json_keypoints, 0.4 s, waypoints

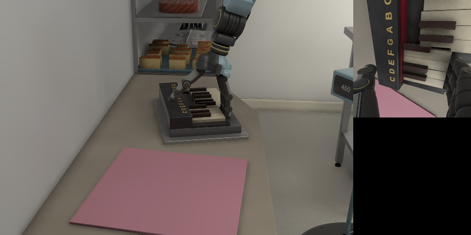R 516 -332 95, 30 -8 -95, -92 25 -31, 152, tips 0 -93 176, 30 91 178, 0 91 178, -30 91 178. Base. Camera 1117 880 610, -36 -85 -39, -92 39 0
{"arm": {"points": [480.9, -322.2, 209.4, 595.5, -353.3, 121.6, 437.2, -310.5, 68.8], "thumb": [0.0, -92.7, 175.8], "index": [30.3, 91.0, 178.2], "middle": [0.0, 91.1, 178.0], "ring": [-30.3, 90.9, 177.7]}, "base": [0.0, 0.0, 0.000]}

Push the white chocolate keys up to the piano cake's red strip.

{"arm": {"points": [438.1, -314.1, 208.5, 552.8, -345.2, 120.8, 394.5, -302.5, 67.9], "thumb": [0.0, -92.1, 175.8], "index": [30.3, 90.0, 178.2], "middle": [0.0, 90.8, 178.2], "ring": [-30.3, 90.3, 178.0]}, "base": [0.0, 0.0, -0.001]}
